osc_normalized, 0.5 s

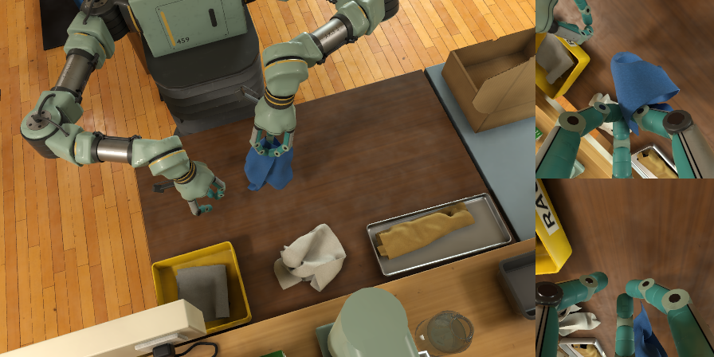R 535 -76 924, 6 22 -97, -80 60 9, 16, tips 0 -28 147, 8 5 147, -9 5 147. L 521 87 1063, 16 -25 -96, -94 26 -22, 2, tips 0 8 146, 7 -7 146, -6 -8 146. Base. Camera 1003 17 1953, -42 5 -91, 27 96 -7

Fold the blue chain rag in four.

[0.015, 0.049, -0.015, -0.059, 0.054, -0.122, 0.77, 0.000, 0.000, 0.000, 0.000, 0.000, 0.000, 0.000, 0.000, 0.000, 0.022, 0.020, -0.023, -0.079, 0.127, 0.492, 1.00, 0.000, 0.000, 0.000, 0.000, 0.000, 0.000, 0.000, 0.000, 0.000, 0.000, 0.000, 0.000]
